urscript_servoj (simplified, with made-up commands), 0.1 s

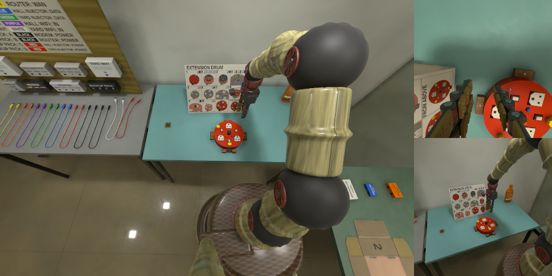R joints 5 10 34 94 0 41 80, 562 -48 106, 0 0 -100, -100 -8 0, 34. Torso joints 72. Base. Camera 40 186 856, 45 -4 -89, -8 -100 0
servoj([0.0933, 0.1751, 0.5955, 1.6443, 0.0071, 0.7237, 1.3963])
rq_move(188)
set_torso([0.072])
set_base([0.000, 0.000, 0.0000])

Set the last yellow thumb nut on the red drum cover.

servoj([0.1448, 0.2270, 0.5803, 1.5891, -0.0081, 0.7425, 0.9288])
